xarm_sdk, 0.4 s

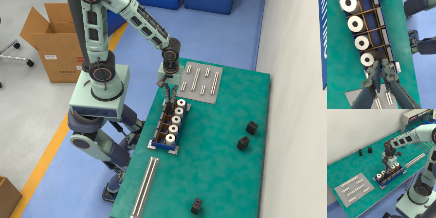R 317 -15 936, 0 0 -100, -99 16 0, 5. Base. Camera 387 -913 2000, -7 61 -79, 99 11 0
arm.set_servo_cartesian([316.6, -14.5, 935.9, -179.9, -0.1, -99.2])
arm.set_gripper_position(34)
base.move(0.0, 0.0, 0.0)

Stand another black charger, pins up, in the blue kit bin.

arm.set_servo_cartesian([316.9, -18.9, 910.7, -180.0, -0.1, -99.3])
arm.set_gripper_position(0)
